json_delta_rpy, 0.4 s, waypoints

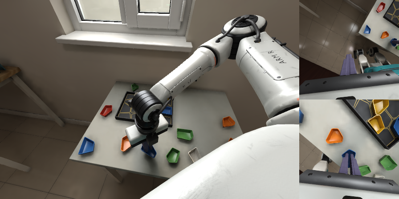R 307 -117 46, 0 0 -100, -2 -100 0, 8. L 326 297 321, 0 0 -100, 0 -100 0, 0. Base. Head -28 46. Camera 141 -38 516, 62 -33 -72, -47 -88 0

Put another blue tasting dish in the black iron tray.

{"right": {"position": {"x": 43.9, "y": -49.8, "z": 18.4}, "rotation": {"roll": 0.1, "pitch": -0.1, "yaw": 5.2}, "grip": 0.08}, "left": {"position": {"x": -0.1, "y": -0.1, "z": 0.0}}}
